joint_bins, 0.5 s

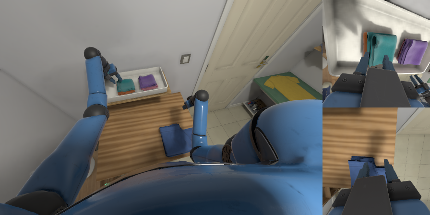R joints 20 5 116 10 -103 -27, 491 -327 1063, 34 6 -94, 18 -98 0, 45. L joints -3 56 60 14 -106 8, 736 135 1218, 16 -24 -96, 0 -97 24, 42. Torso joints 837. Base. Camera 98 -18 1749, 53 -14 -84, -26 -97 0

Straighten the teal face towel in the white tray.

128 128 128 128 128 128 123 124 130 122 120 130 128 115 128 128 128 128
